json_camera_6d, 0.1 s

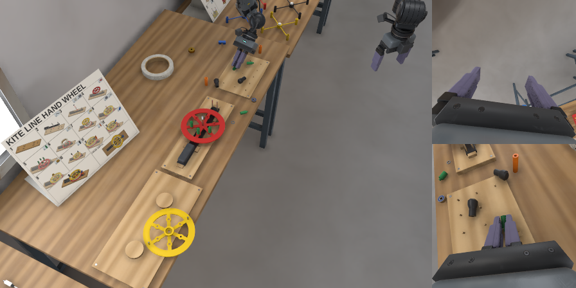R 91 -357 1825, -42 87 25, -80 -48 36, 11. L 599 -284 1415, 1 59 81, 94 -28 20, 94. Base. Camera 2097, 0 -59 -81
{"right": {"position": [0.091, -0.357, 1.825], "rotation": [-0.436, 0.048, -0.899, -0.797, -0.484, 0.361], "gripper": 0.011}, "left": {"position": [0.599, -0.284, 1.415], "rotation": [-0.339, -0.760, 0.555, 0.941, -0.277, 0.195], "gripper": 0.094}, "base": [0.000, 0.000, 0.000]}

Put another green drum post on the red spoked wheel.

{"right": {"position": [0.082, -0.358, 1.795], "rotation": [-0.530, 0.068, -0.845, -0.723, -0.556, 0.409], "gripper": 0.000}, "left": {"position": [0.599, -0.284, 1.415], "rotation": [-0.339, -0.760, 0.555, 0.941, -0.277, 0.196], "gripper": 0.094}, "base": [0.000, 0.000, 0.000]}
